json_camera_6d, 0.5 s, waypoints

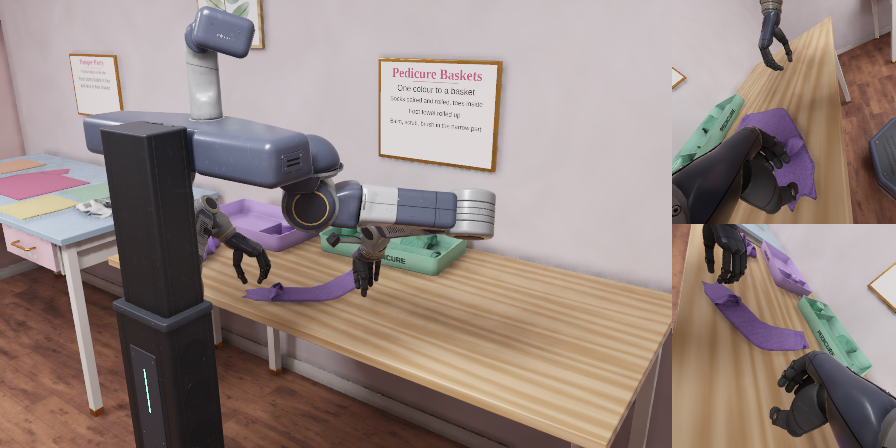R 67 164 1569, 2 95 32, -16 -32 94, 28, tips 15 25 125, 21 68 125, 4 69 125, -13 69 121, -28 71 109. L -236 156 1724, 9 95 29, -99 6 10, 27, tips 15 -26 124, 21 -68 125, 4 -68 125, -13 -69 122, -28 -71 109. Base. Camera 751, -2 -95 -32
{"right": {"position": [0.067, 0.164, 1.569], "rotation": [-0.987, 0.066, -0.146, -0.160, -0.316, 0.935], "gripper": 0.028, "thumb": [0.015, 0.025, 0.125], "index": [0.021, 0.068, 0.125], "middle": [0.004, 0.069, 0.125], "ring": [-0.013, 0.069, 0.121], "little": [-0.028, 0.071, 0.109]}, "left": {"position": [-0.236, 0.156, 1.724], "rotation": [-0.075, 0.293, -0.953, -0.993, 0.063, 0.097], "gripper": 0.027, "thumb": [0.015, -0.026, 0.124], "index": [0.021, -0.068, 0.125], "middle": [0.004, -0.068, 0.125], "ring": [-0.013, -0.069, 0.122], "little": [-0.028, -0.071, 0.109]}, "base": [0.000, 0.000, 0.000]}

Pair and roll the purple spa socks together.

{"right": {"position": [0.067, 0.164, 1.569], "rotation": [-0.987, 0.066, -0.146, -0.160, -0.316, 0.935], "gripper": 0.029, "thumb": [0.015, 0.025, 0.125], "index": [0.021, 0.068, 0.125], "middle": [0.004, 0.069, 0.125], "ring": [-0.013, 0.069, 0.121], "little": [-0.028, 0.071, 0.109]}, "left": {"position": [-0.232, 0.190, 1.735], "rotation": [-0.075, 0.292, -0.953, -0.994, 0.054, 0.095], "gripper": 0.027, "thumb": [0.015, -0.025, 0.124], "index": [0.021, -0.068, 0.125], "middle": [0.004, -0.068, 0.125], "ring": [-0.013, -0.069, 0.122], "little": [-0.028, -0.071, 0.109]}, "base": [0.000, 0.000, 0.000]}
